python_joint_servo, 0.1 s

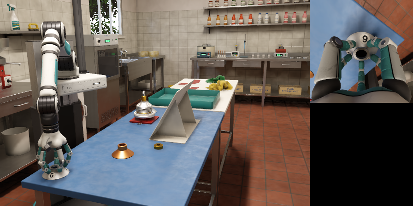R joints 37 58 79 0 43 144, 561 -374 34, 0 0 -100, -100 2 0, 54, tips 0 -35 146, 34 -11 147, 20 28 146, -20 29 147, -33 -11 146. Torso joints 738. Base. Camera 1572 -865 543, -66 71 -24, 73 68 -2
arm.servo_j([0.642, 1.015, 1.381, 0.002, 0.744, 2.513])
arm.gripper.move(0.054)
arm.move_thumb(0.000, -0.035, 0.146)
arm.move_index(0.034, -0.011, 0.147)
arm.move_middle(0.020, 0.028, 0.146)
arm.move_ring(-0.020, 0.029, 0.147)
arm.move_little(-0.033, -0.011, 0.146)
torso.move(0.738)
base.move(0.000, 0.000, 0.000)

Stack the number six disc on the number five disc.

arm.servo_j([0.643, 1.015, 1.381, 0.003, 0.744, 2.512])
arm.gripper.move(0.051)
arm.move_thumb(0.000, -0.033, 0.147)
arm.move_index(0.030, -0.010, 0.147)
arm.move_middle(0.019, 0.026, 0.147)
arm.move_ring(-0.018, 0.026, 0.147)
arm.move_little(-0.031, -0.010, 0.147)
